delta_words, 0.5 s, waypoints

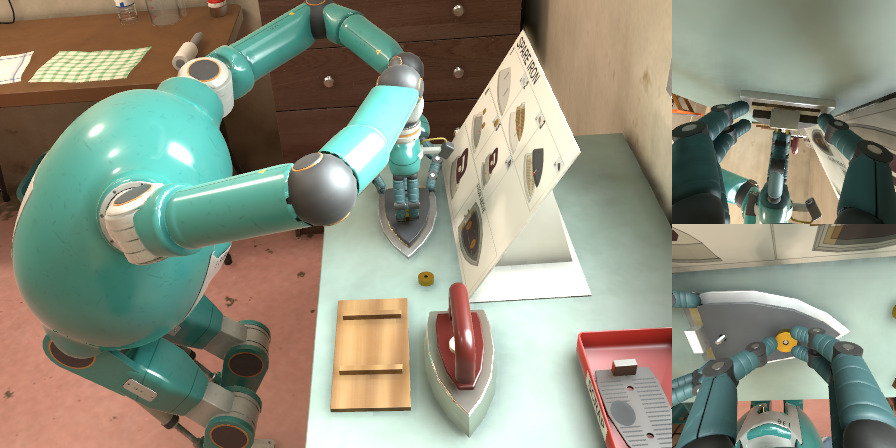R 50 787 1106, 0 100 0, -3 0 -100, 14, tips 0 -16 145, 12 15 147, -12 15 146. L 55 806 1213, -8 60 -79, 100 6 -5, 76, tips 0 47 146, 12 -46 146, -12 -46 147. Base. Camera 830, -6 59 81, 100 9 0

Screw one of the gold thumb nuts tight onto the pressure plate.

R right 2 near 1 cw 68 close 14t500519491i500485494m500486494 L left 1 down 9 away 1 tipaway 1 tipleft 2 close 1t500499500i500502501
